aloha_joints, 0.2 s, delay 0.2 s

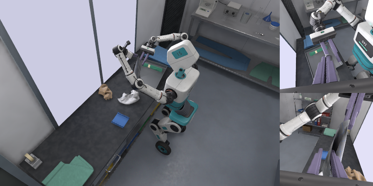R joints 136 22 -118 86 13 51 109, 417 119 427, -15 91 -39, 99 16 -1, 26. L joints 127 31 -82 42 148 -112 -53, 457 156 522, -12 -76 -64, -99 15 1, 3. Torso joints 253. Base. Camera -290 1231 1639, 33 -53 -78, -81 -58 6
[2.224, 0.546, -1.433, 0.731, 2.586, -1.960, -0.919, 0.02, 2.379, 0.392, -2.051, 1.498, 0.227, 0.882, 1.898, 0.20, 0.253, 0.000, 0.000, 0.000]

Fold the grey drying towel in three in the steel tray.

[2.224, 0.547, -1.433, 0.730, 2.586, -1.960, -0.919, 0.04, 2.350, 0.417, -2.057, 1.543, 0.214, 0.851, 1.864, 0.20, 0.253, 0.000, 0.000, 0.000]
